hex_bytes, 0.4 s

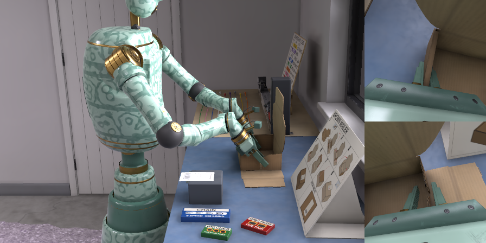R 285 663 1693, 65 76 -3, -5 -1 -100, 32. L 296 677 1919, 56 83 -2, -4 0 -100, 9. Base. Camera 702, -1 28 96, 100 4 0

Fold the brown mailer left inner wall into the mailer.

89681D52382D6137EAB468157FB7EC800800800FEE800800800
